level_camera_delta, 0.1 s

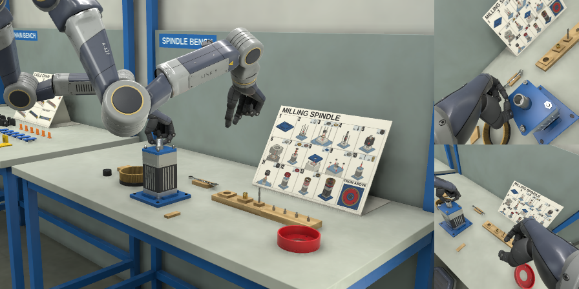R 41 230 1284, -29 94 17, 49 -1 87, 12, tips 15 28 125, 15 66 125, 6 44 74, -10 40 66, -21 39 60. L -177 372 1608, 1 100 -1, -82 0 -57, 0, tips 17 -36 106, 18 -57 108, 6 -43 74, -10 -40 66, -21 -39 59. Base. Camera 1382, 0 22 98, 100 -1 0

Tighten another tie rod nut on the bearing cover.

R501500500500500500499t500500500i500500500m500500500r500500500l501500500 L499502499501463501500t500498500i500503499m500500500r500500500l500500500 B500500500
